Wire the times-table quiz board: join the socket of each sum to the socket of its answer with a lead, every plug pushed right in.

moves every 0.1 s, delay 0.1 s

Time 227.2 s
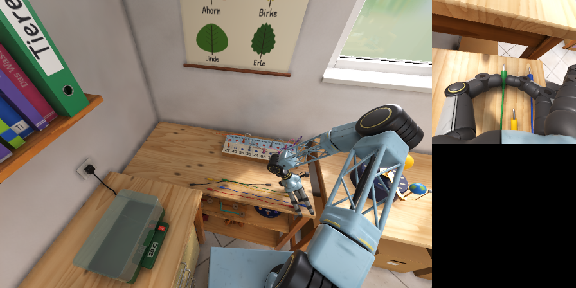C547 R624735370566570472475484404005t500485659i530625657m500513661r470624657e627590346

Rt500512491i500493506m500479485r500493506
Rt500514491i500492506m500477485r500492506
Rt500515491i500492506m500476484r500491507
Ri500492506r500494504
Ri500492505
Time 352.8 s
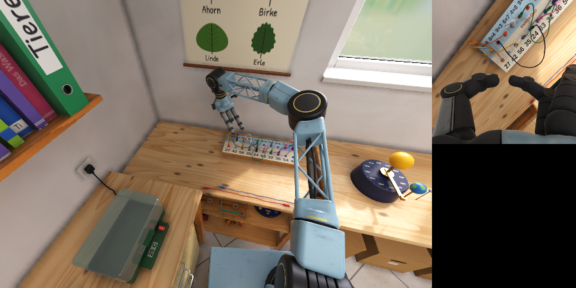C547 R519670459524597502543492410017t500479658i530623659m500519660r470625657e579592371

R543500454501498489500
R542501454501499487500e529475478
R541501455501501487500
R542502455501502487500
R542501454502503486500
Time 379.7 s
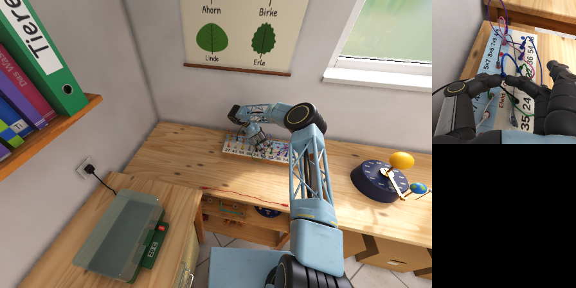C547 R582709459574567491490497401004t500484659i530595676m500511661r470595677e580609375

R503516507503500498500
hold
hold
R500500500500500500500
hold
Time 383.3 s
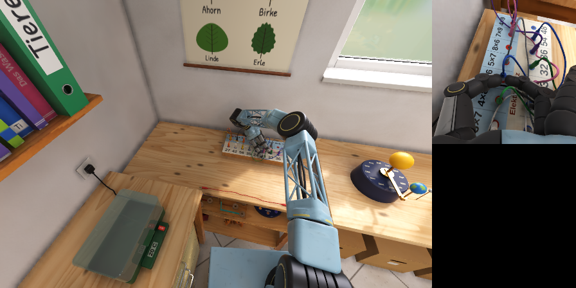C547 R584719462571570489490495401004t500484659i530626656m500511661r470621660e579618377

R500504499
R500505499
R500505499
R500504499
hold
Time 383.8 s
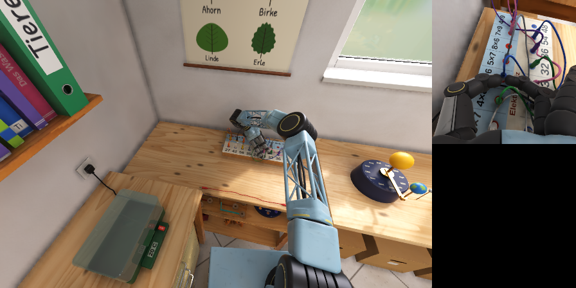C547 R584721462571570489490495401004t500484659i530626656m500511661r470621660e579618377

hold
Rt500502499i500498501m500496496r500503497
Rt500498499m500505498r500504496
Rt500495500m500508498r500505495
Rt500495499m500509499
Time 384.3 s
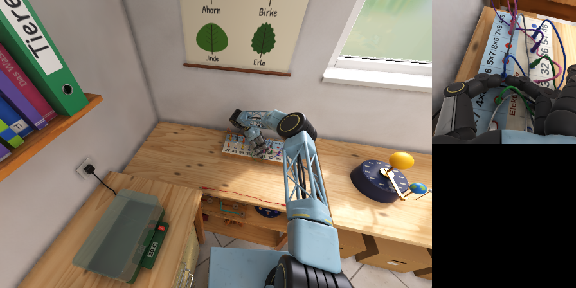C547 R584721462571570489490495401007t500483658i530624657m500513659r470621661e579619377

Rt500497500i500501500m500507500r500506494
Rm500501501r500507493
R501499500m500498501r500507492
R502495500499499500500r500507491
R504491500t500501500r500508490
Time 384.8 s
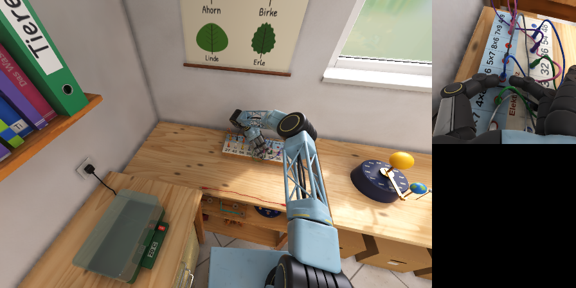C547 R584721462571570489490494401017t500479658i530625657m500519660r470622659e579619377

R506489499498499501500r500504496
R506491499498499501500r500502498
R505494499r500501499
hold
Rr500503497
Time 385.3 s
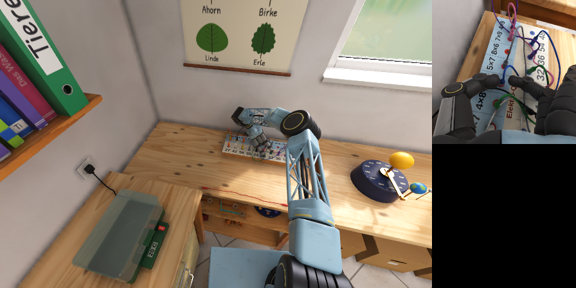C547 R586717462570570488492491401015t500480658i530625657m500518660r470623659e581616376

hold
Rt500501500m500498500r500502498
Rt500505500m500495500
Rm500495500
Rt500504500m500495500
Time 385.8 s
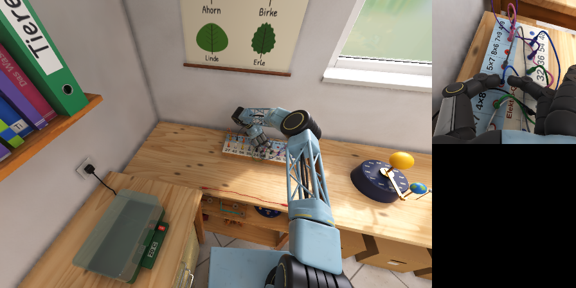C547 R586717462570570488492491401010t500482658i530625657m500515660r470621660e581616376

Rt500504500m500495500
R500500500t500499500m500495500
Rt500502499m500496498
Rt500509495i500496503m500487492r500500499
Rt500514491i500493506m500480487r500496503
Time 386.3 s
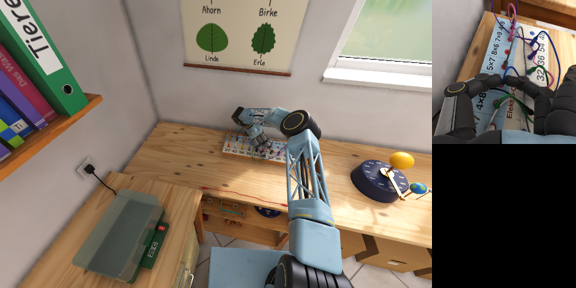C547 R586717462570570488492492401003t500484659i530625657m500510660r470621660e581616376

Rt500516490i500493506m500479486r500493505
Ri500492506m500480487r500494504
R499502500i500492506r500497502
R500505500i500492506r500499500
R500508500t500515491i500492505
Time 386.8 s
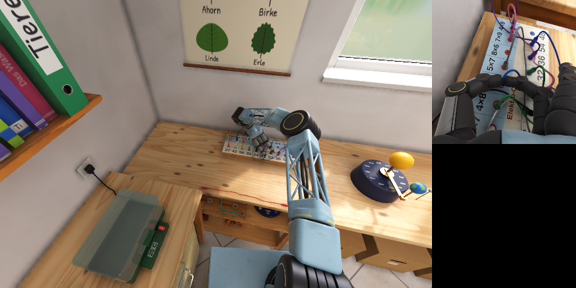C547 R587717462570570488492492401000t500486658i530613667m500507658r470607671e581616376

R501511499i500492505
R501512499
R501513499i500494503r500505497
R500513500
R500511500
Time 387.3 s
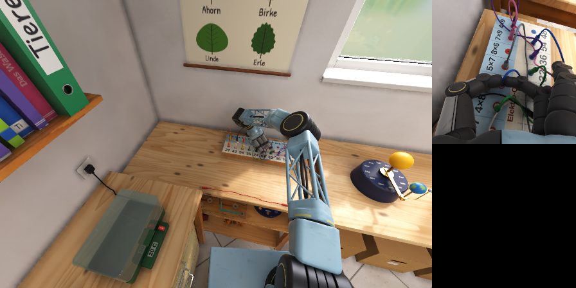C547 R587719462570571488492491401000t500486657i530602673m500507657r470605672e582617377

Ri500496502r500502499
R500511499
Ri500496502m500480489
hold
R499510499
R500505500t500509495i500506497m500487494r500504497
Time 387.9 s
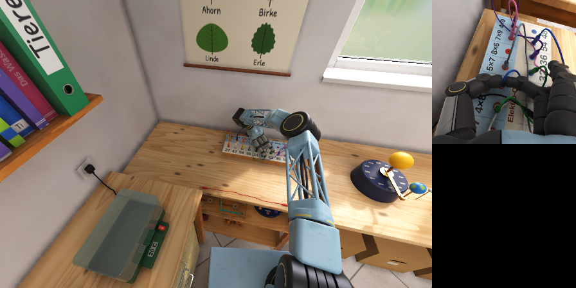C547 R587719462570571488492492401000t500487657i530597676m500508657r470608670e582617377

R501501500t500500499i500517490m500501500r500511491
R501499500t500493501i500522486m500510503r500511492
R500497500t500492501i500519486m500511503r500511491
R493492500t500492501i500513490m500510503r500508493
R487484501500500500500t500497500m500504501
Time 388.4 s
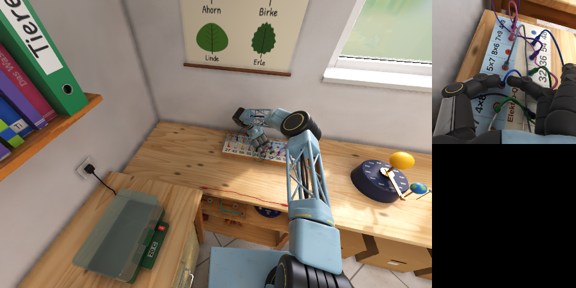C547 R587718462570571488492491401013t500480658i530620661m500517659r470621660e582617376

R483471502500500502500
R485461501500500505500
R489455500501500512500e521470489
R493455500501501519500
R497456500501501525500
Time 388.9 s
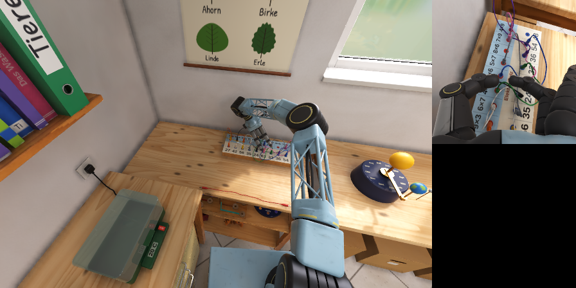C547 R580701462561578490493492401018t500478657i530625657m500519660r470625657e584606374

R496458500502500527500
R494457500502500526500
R494457499501500523500
R493461498501500517500
R494467498501500510500
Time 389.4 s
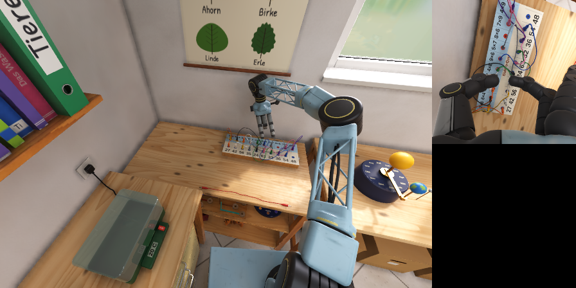C547 R576679462525597492497493400018t500478657i530625657m500519660r470625657e602594363

R496480498
hold
hold
R500500500
R500499498
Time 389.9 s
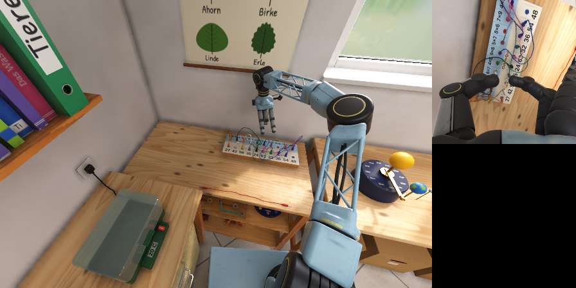C547 R574672462519598493497493400018t500478657i530625657m500519660r470625657e605590360

R501500491499500499500
R504500480499499498500
R505500467498497495500
R507500456497496492500
R507500448497496489500e514474478
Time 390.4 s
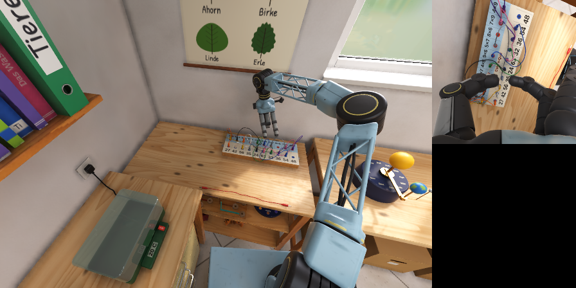C547 R576672452524597492499492400018t500478657i530625657m500519660r470625657e609585356

R508500442497496487500e511471477
R508500439497497485500e506469478
R508500439498498484500e501469479
R508501440499499485500
R509501439499500485500
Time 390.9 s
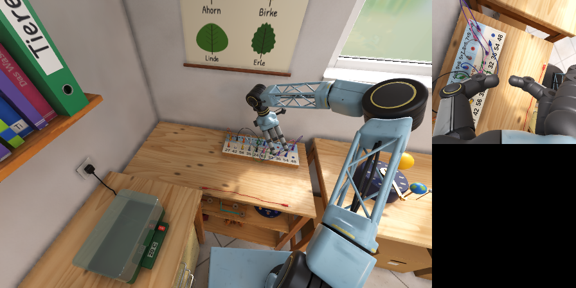C547 R580672421548587492503489401018t500479657i530625657m500519660r470625657e614569344

R509501439500500485500e494474484
R509504438500501486500e494479486
R510509438500502488500e495484489
R510514438499502490500e496490493
R509522441498503492500e499498499
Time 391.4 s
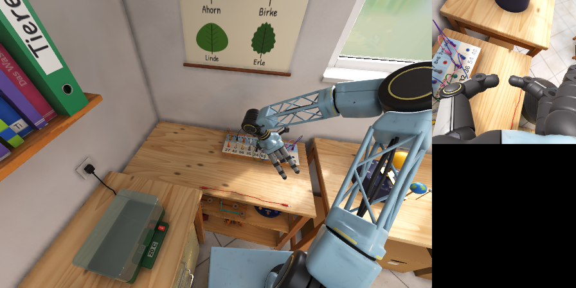C547 R586675389567574493500491400018t500479657i530625657m500519660r470625657e612556335

R509530444498505494500e502508506
R508540451497506497500e507520514
R507547459497507499500e510531520
R505555470497509501500e512542525
R503559480497510502500e512549527
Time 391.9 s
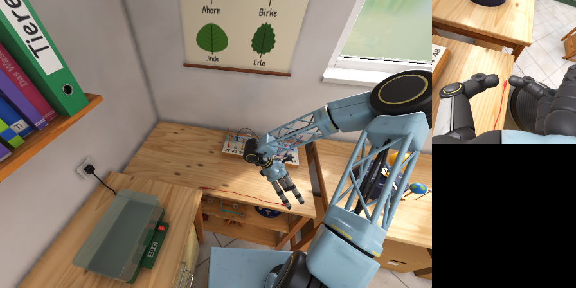C547 R590694363572568485490488401018t500479657i530625657m500519660r470625657e614562339

R502557490498509502500e510550525
R501551496499508502500e508545521
R500539499499506502500e505535515
R500527500499504502500e504524509
R500514500
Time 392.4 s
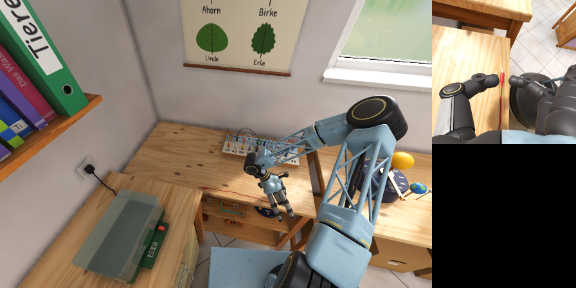C547 R590720359567569472477484404018t500479657i530625657m500519660r470625657e618586351

hold
hold
hold
hold
hold
R500500500
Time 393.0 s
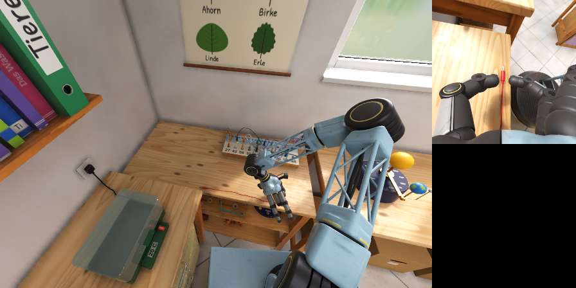C547 R590722359566570472476484404018t500479657i530625657m500519660r470625657e619589352

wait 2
R501507498500501500500
R503516496
R506524494
R507526493e505522505
R506522495501500500500e505519503
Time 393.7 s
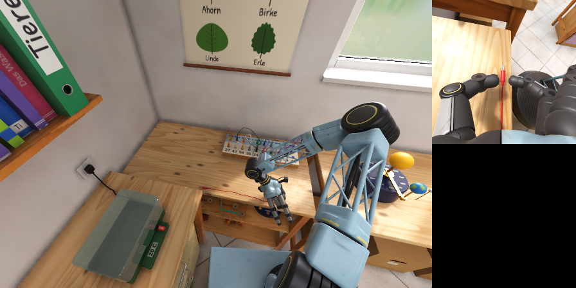C547 R592729357566570471475484405018t500479657i530625657m500519660r470625657e619593353

R505515497
R502507498
hold
Rt500500501
hold
hold
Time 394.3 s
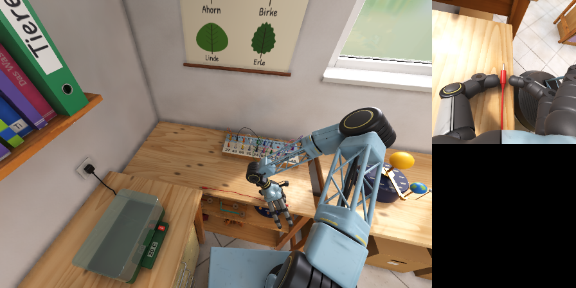C547 R594734356566570472475485404018t500479657i530625657m500519660r470625657e621598354

R500500500t500504501m500496500
R501499500m500495500
Rt500504501m500495500
R500499499t500504500m500495500
Rt500504500m500495500
Rt500504500m500495500
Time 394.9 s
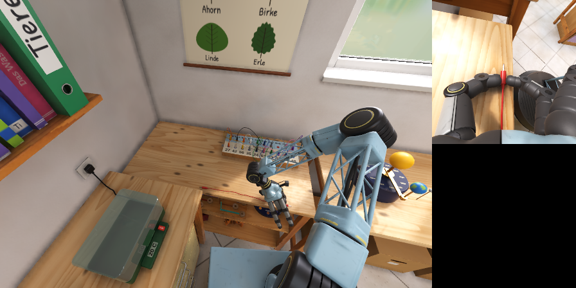C547 R594734356565570472475485404006t500484658i530625657m500513660r470625657e621598354

Rt500499499m500499499
Rt500504496i500498502m500491494r500497503
Rt500510493i500494505m500483488r500493506
Rt500514491i500491508m500478485r500493506
Ri500492506r500492506
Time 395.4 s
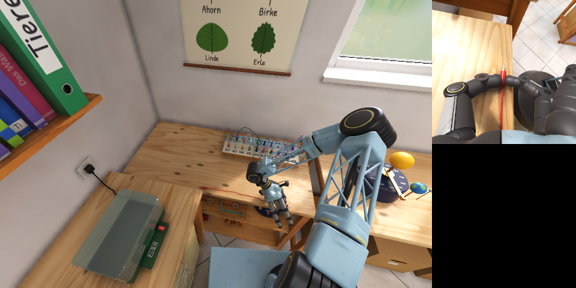C547 R594734356566570472475485404005t500484658i530621661m500512660r470620661e621598354

Rt500515491i500492506m500477485r500492506
Ri500492506r500492506
Ri500492505r500492505
R500499500t500515490i500493505r500492505
R500492500500499500500i500495503r500492505
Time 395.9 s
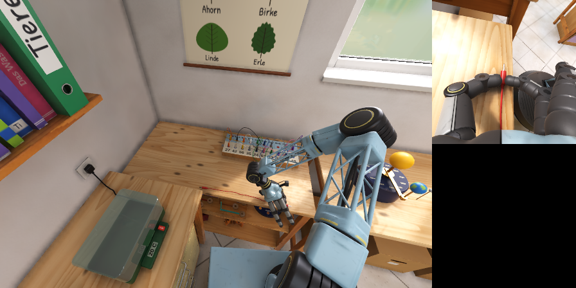C547 R594734356566570472475485404005t500484659i530608670m500512660r470608669e621598354

R500482501501498500500i500496502r500492505
R502470505503498501500i500499500r500493504e506471485
R506464511506499504500i500498501r500496502
R512464522509503507500i500496502r500498501
R516469533512507511500
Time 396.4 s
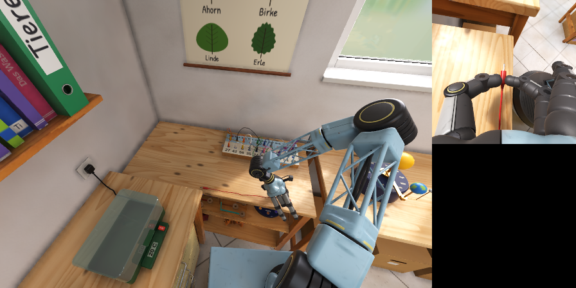C547 R595721359563574478478490403005t500484659i530603673m500512660r470599675e623587348

R519477540512509514500r500498501e533475454
R521484542513510517500i500497501e536487454
R520491541513510519500e538496454
R520494540513510520500i500497501e539504455
R520496539514509521500i500497501e540513455
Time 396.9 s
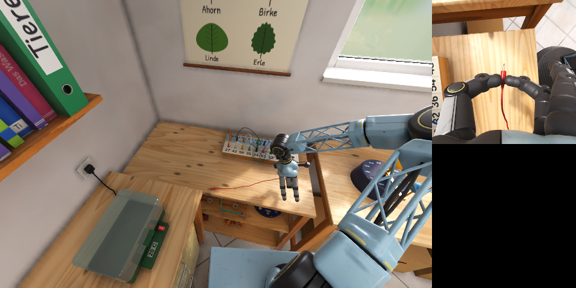C547 R604712380537592487462503408005t500484659i530597675m500511660r470597676e638575325

R520498538514508523500
R519499537515508523500
R519501537515508523500
R519502536516507523500
R519502535516507524500e537554458
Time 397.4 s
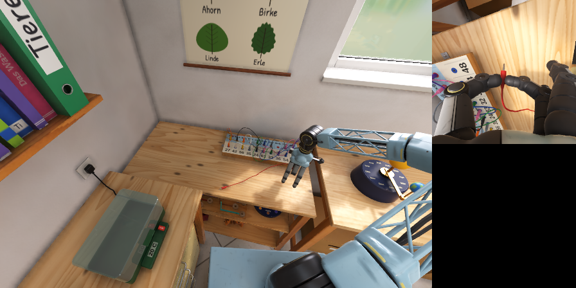C547 R613711400499600508446506416005t500484659i530595676m500511660r470597676e657586304

R519502535517508523500e533560460
R518503536517508523500e526557465
R518503537517508522500e517547476
R518503538517508520500e512544483
R517505536516507517500e510550485
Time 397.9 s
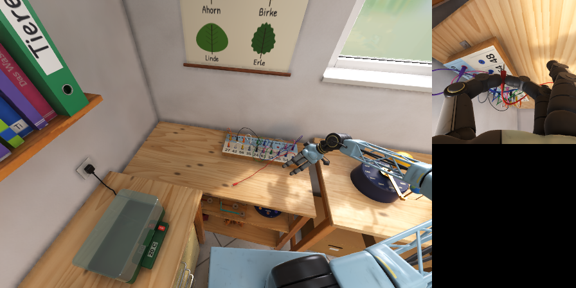C547 R621711417467588534434505425005t500484659i530595676m500511660r470597676e670611288

R515507532513506515500
R510509524509505511500
R505511517506504507500
R501508509
R500504503
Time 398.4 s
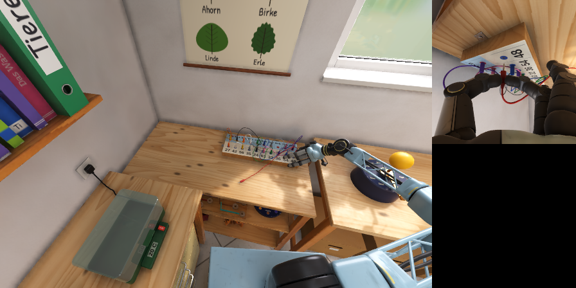C547 R628714433453570554426503433005t500484659i530595676m500511660r470597676e673634284

hold
hold
hold
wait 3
R499502500501501501500
R499504500502501501500
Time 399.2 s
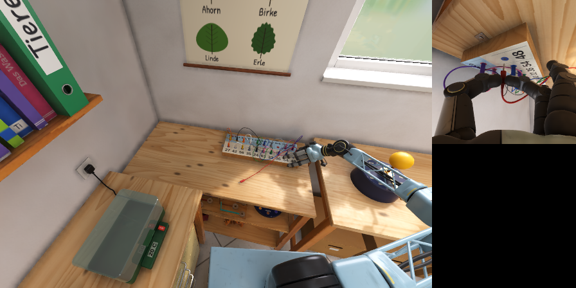C547 R628715433454570554426503433005t500484659i530595676m500511660r470597676e673636284

R499505500502500501500
R500505500501500501500
R500505500
R500504500
R500503500
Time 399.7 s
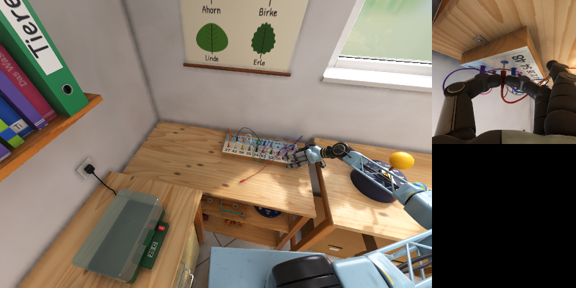C547 R628717433453568556425503434005t500484659i530595676m500511660r470597676e673639283

R500503500
R500503500
R500503500
R500503500
R500503500
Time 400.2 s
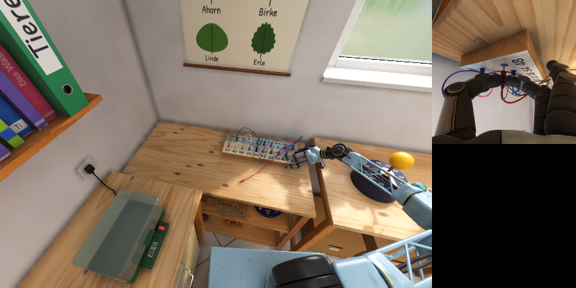C547 R628719433453568556425503434005t500484659i530595676m500511660r470597676e673640283

R500504500
R500505500
R500505500
R499505500
hold
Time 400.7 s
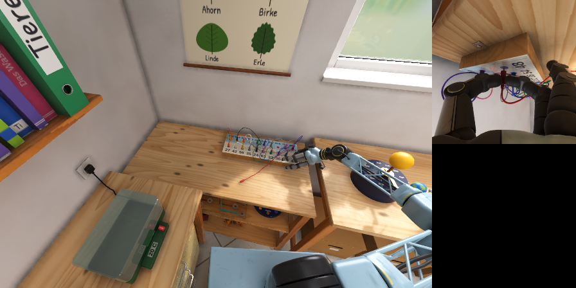C547 R628720433453568556425503434005t500484659i530595676m500511660r470597676e673641283

hold
R500501500
hold
Rt500508495m500488493
Rt500500499m500499500
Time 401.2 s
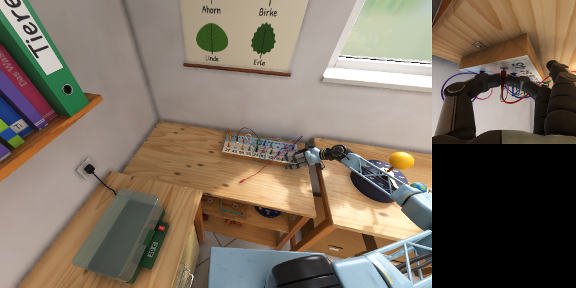C547 R628720433453568556425503434005t500484659i530595676m500511660r470597676e673642284

Rt500499500m500501500
hold
Rt500498500m500502500
hold
Rt500495500i500505497m500506500r500505497
Rt500497500i500516492m500505500r500516491
Ri500517491r500520487
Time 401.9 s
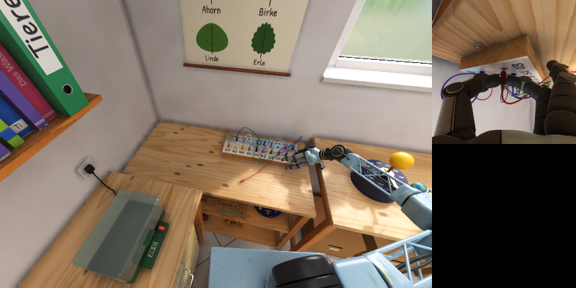C547 R628721433453568556425503434010t500481658i530596675m500514660r470598675e673642284

Ri500519488r500518487
R499497501499500501500t500501500i500514490r500511491
R498493502497501502500i500510492r500508494
R497490503495502502500i500505495r500505496
R495490503494502502500i500503497
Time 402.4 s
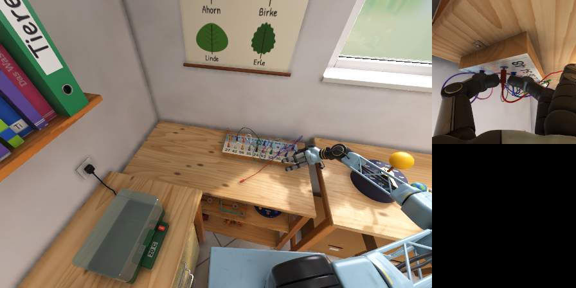C547 R628720433452568555425501434015t500480658i530621660m500518660r470622659e673641284

R496492503495502502500i500504496
Ri500503497
Ri500503497
R500500500
Ri500503497
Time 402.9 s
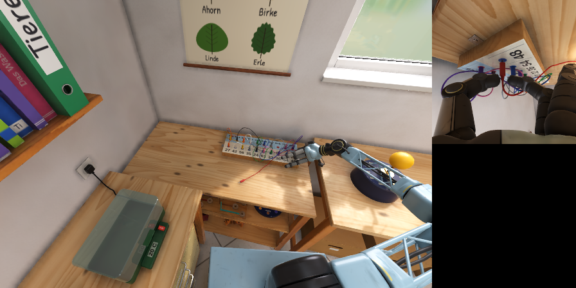C547 R626717435452571552423495436015t500480658i530619662m500518660r470624657e672636288

Rt500504500i500506495m500496500
Rt500505500m500494500
Rt500505500
Rt500504500m500494500
Rt500499499m500494499
Rt500502498m500495497
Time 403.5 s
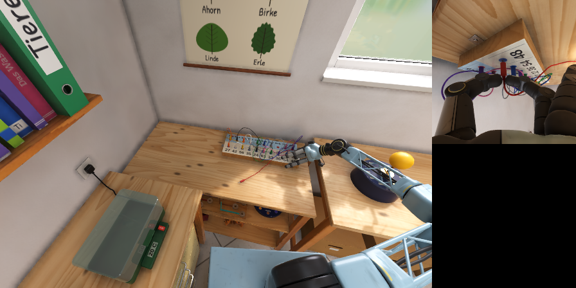C547 R626716435452571552423495436005t500484659i530624658m500512661r470624657e672636288

Rt500509495i500497502m500487492r500495504
Rt500515491i500494505m500480486r500493506
R499501500t500516490i500491507m500477484r500492506
R499504501t500516490i500493505r500492506
R499507501i500495503r500492506
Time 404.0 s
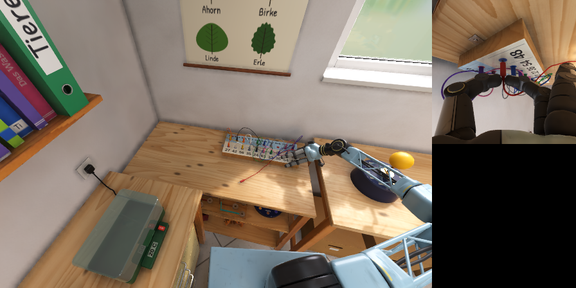C547 R626717435452570552423495436004t500484659i530612667m500511661r470617664e672636288

R498510501i500499501r500492505
R499510500t500515491m500479486r500492505
R500511499i500503498r500492505
R499513499i500501499r500492505
R499514499m500480488r500492505
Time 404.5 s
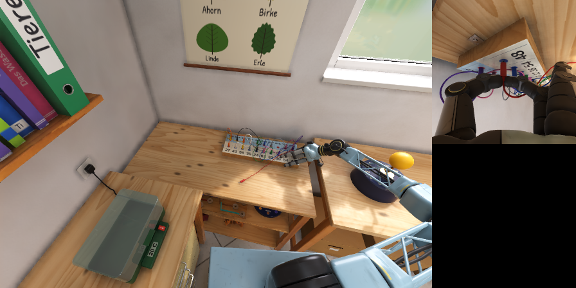C547 R626718436452570553423496436000t500487656i530607671m500508658r470604672e672637289

R499514498
R499514498
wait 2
R499515498
R498516498
hold
